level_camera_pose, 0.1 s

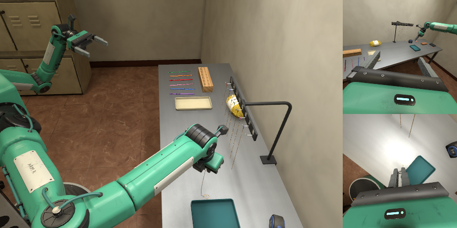R 124 686 498, 21 94 26, 79 -1 -62, 9. L -337 509 1018, 86 17 -48, -49 1 -87, 110. Camera 865, 0 66 75, 100 0 0
R531671375521594526579499438009 L416627504586517452451501413110

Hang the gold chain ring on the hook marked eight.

R532660374530591528570499429009 L416627505586517452451501413110
